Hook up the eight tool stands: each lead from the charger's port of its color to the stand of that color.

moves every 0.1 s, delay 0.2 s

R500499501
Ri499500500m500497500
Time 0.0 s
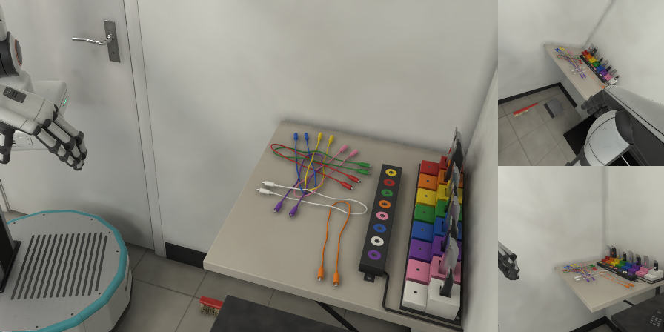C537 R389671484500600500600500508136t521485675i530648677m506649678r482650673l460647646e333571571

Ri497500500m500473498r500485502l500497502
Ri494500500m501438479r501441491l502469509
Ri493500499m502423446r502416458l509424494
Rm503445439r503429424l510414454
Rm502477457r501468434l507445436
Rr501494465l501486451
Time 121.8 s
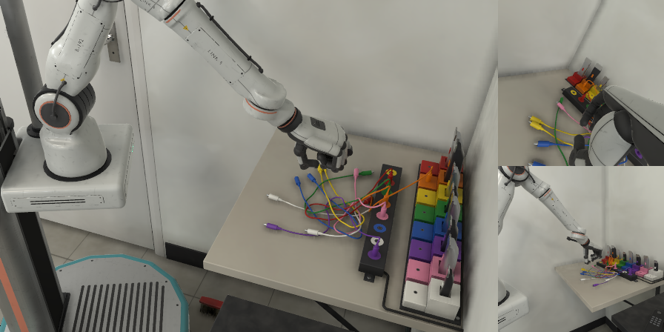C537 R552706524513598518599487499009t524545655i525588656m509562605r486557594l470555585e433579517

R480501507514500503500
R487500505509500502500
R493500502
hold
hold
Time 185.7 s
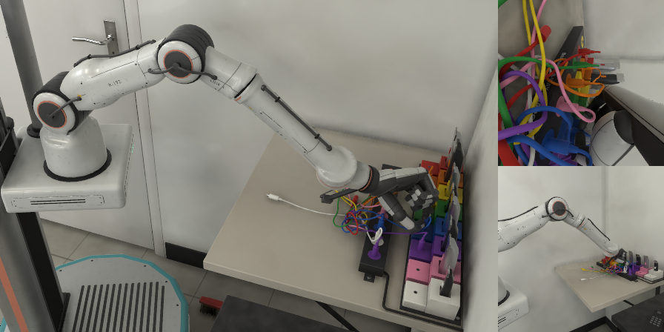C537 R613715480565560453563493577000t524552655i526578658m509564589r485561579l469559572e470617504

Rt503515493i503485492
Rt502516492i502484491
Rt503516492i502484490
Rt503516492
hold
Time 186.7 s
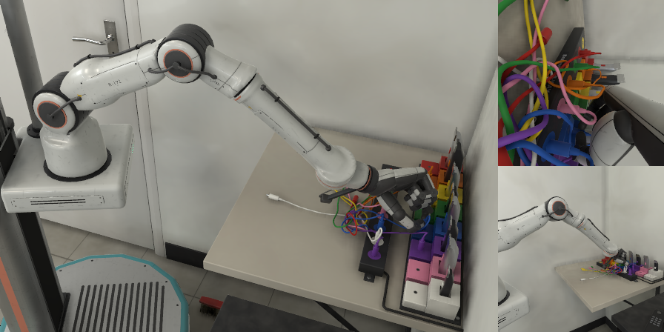C537 R614715480565560452563493577000t523553655i526579658m509564589r485561579l469559572e470617504

hold
hold
R499501500499500499500t505524487i505477485m500500501r500500501
R498502501498500498500t506530482i506471479
R498503501497500498500i507471479
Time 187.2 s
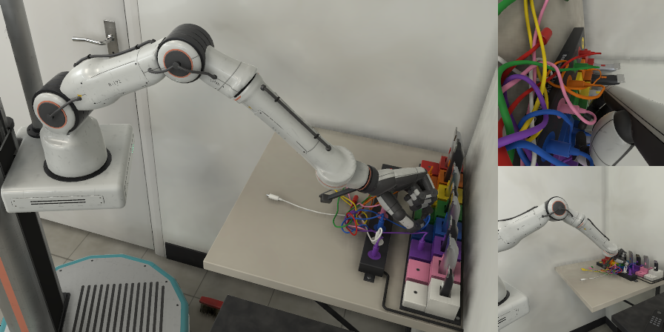C537 R614715480565559452563493577000t523553655i526579658m509564590r485561580l469559572e470617504

R498504501497500498500m500500499r500500499
R498505501499500498500t506530481
R498507500501500498500
R498509499502500499500
R498510499503500499500
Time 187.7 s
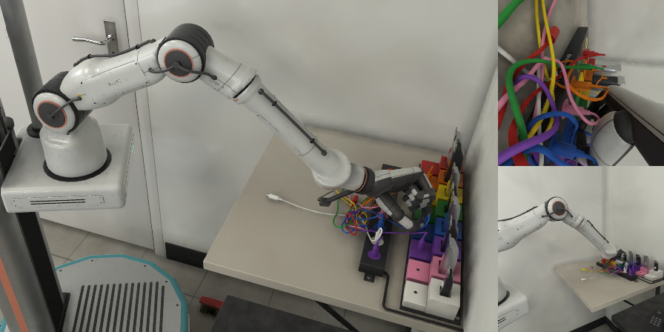C537 R614716480568555451563492577000t522553655i526579658m509564589r486561579l469559572e471617504

R497511499502500499500
R497512500501500499500
R498512500502500500500
R498512500502500501500
hold
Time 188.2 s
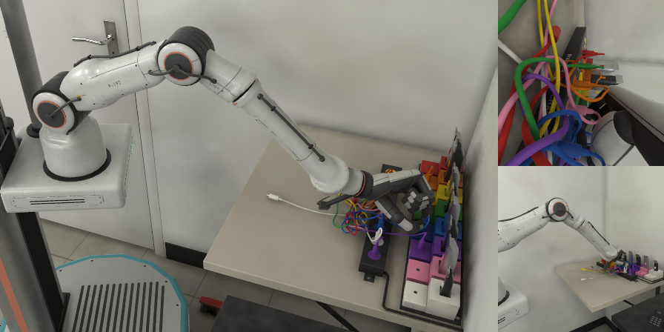C537 R613717480569556453562488577000t521553654i526579658m509564589r486561579l469559572e471618503

hold
R499504499500501500500t508529483
R499500499t507521488i505479485m500499504r500499502l501499502
Rt504503497i501497494m500497510r500499506l501498504
R499500500t503491501i499510498m499498510r500495510l501497510
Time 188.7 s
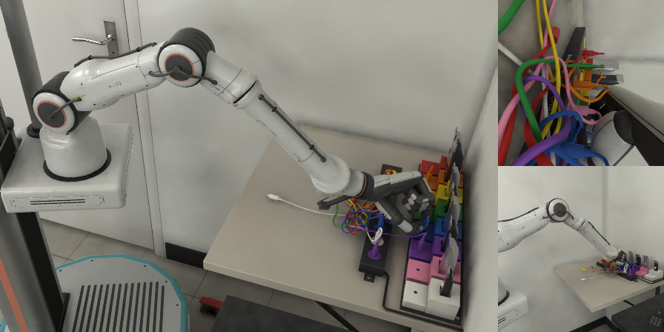C537 R613718480567558454563488577000t521553655i526579658m509564590r486561580l469559572e471618503

R496498502t503488502i499512499r500497511l501498506
R493495505t502487502i498512501m500500503
R489491509t502491500i499505500m500500503r500500503l500500502
R485487512t502494499i499500500m500500503r500500502
R483482514i500498500m500500503l500500502
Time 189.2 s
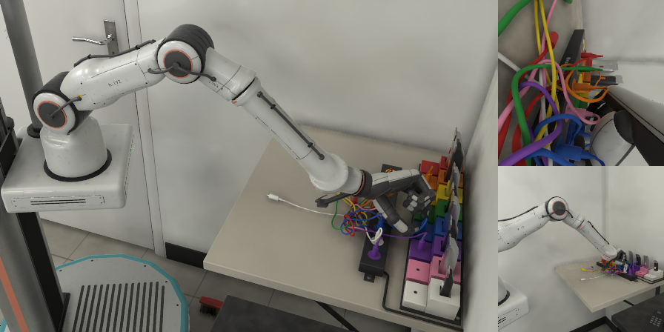C537 R611716482568557454563487577014t524541655i524592656m509561601r486557592l469556581e469615504

R484478515501502499500m500500503l501500502
R489474516504505498500t500501500i500499500m500501503l501500502
R494474515507508497500t499503500
R498476514510511497500t499504500
R498479515513513497500t499503500
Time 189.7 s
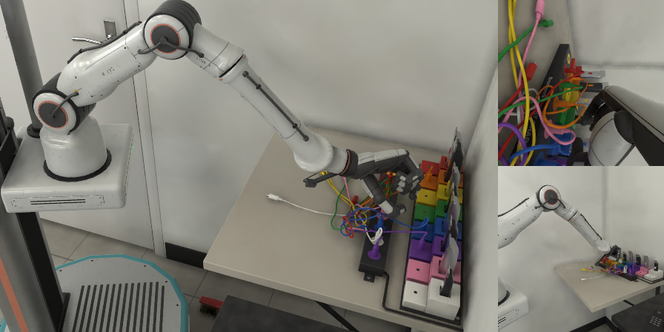C537 R604703490566558453569479570015t525540654i524591657m509562605r486557594l470556584e463604509

R498482516516514497500
R497487516517514497500
R496491515517514497500
R495493515517514497500
R494494515517514497500
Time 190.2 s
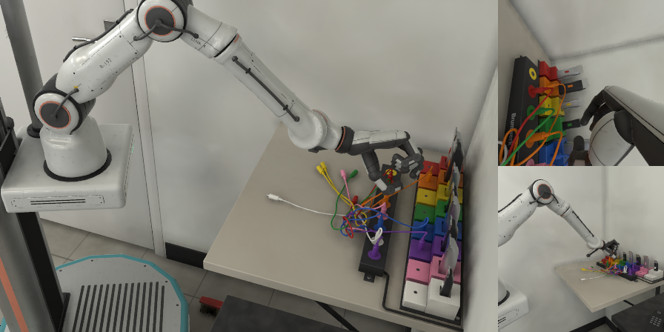C537 R603697498558569456581460543013t524542654i524591657m509562605r486557594l470556584e459598516

R493496515518514497500
R494497515518514497500
R494497515518515497500
R492499515517515498500
R491500516516514498500
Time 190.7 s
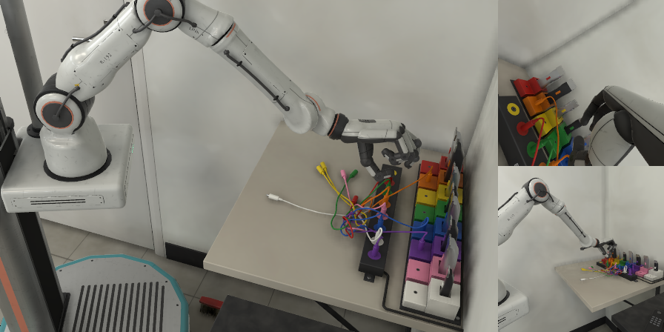C537 R600696507552579467584447504013t524542654i524591657m509562605r486557594l470556584e457596522

R491501515516514498500
R491502515516515498500
R491502516516515499500
R490503517516516499500
R489504516516516499500
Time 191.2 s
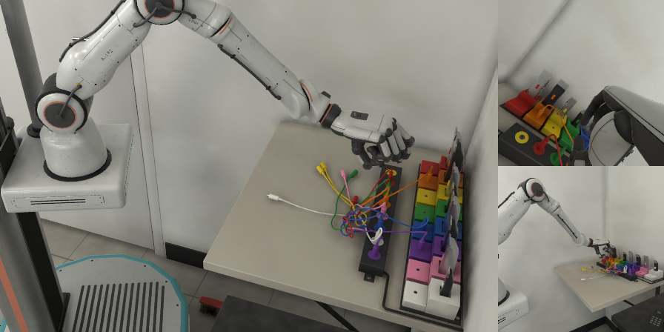C537 R595697516547586481578449464013t524542654i524591657m509562605r486557594l470556584e455595528

R489505516515515500500
R488505516515515500500
R488505517515516501500
R487506518515516501500
R487506518515516502500
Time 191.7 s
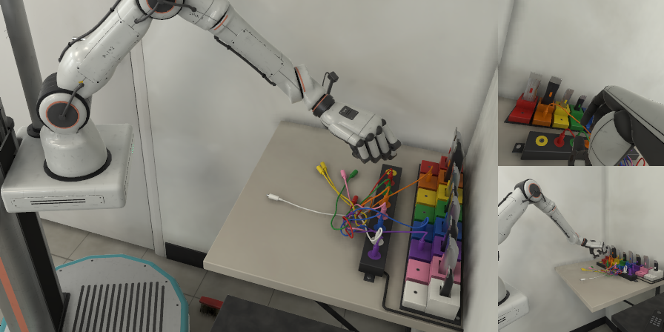C537 R588701527545589495559466427013t524542654i524591657m509562605r486557594l470556584e454594534

R486507518516517502500
R486506517515516503500
R487506516514514503500
R488505514512513503500
R491504511509510503500
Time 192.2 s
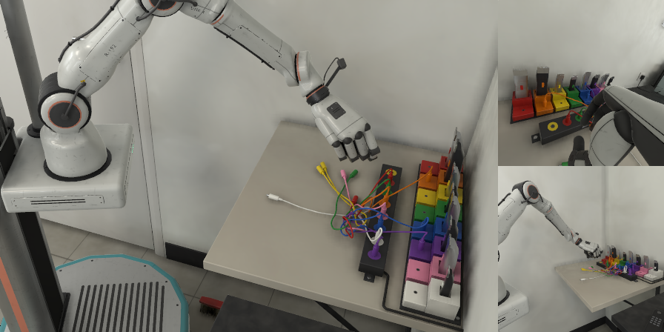C537 R581705537542590508535492407013t524542654i524591657m509562605r486557594l470556584e454595539

R494502508506506502500
hold
R499499500501500501500
hold
hold
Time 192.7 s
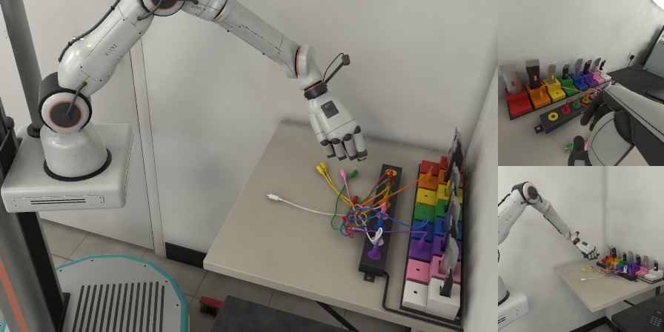C537 R579706541541591511528499404013t524542654i524591657m509562605r486557594l470556584e454595540

hold
hold
R500499498
R500499497
hold
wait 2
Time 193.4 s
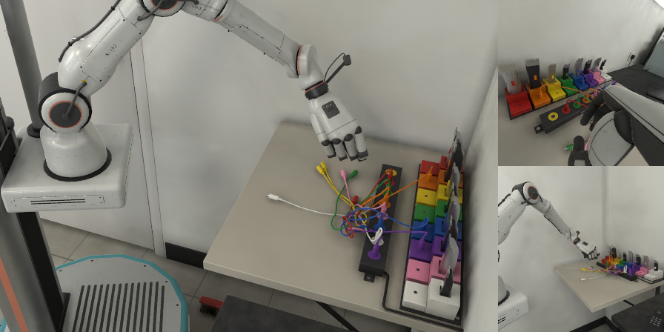C537 R579706540540591511528500404013t524542654i524591657m509562605r486557594l470556584e454595540

R500506500500498499500
R501514500500496499500
R501520499500495500500
R501520500500494500500
R500519500500494499500
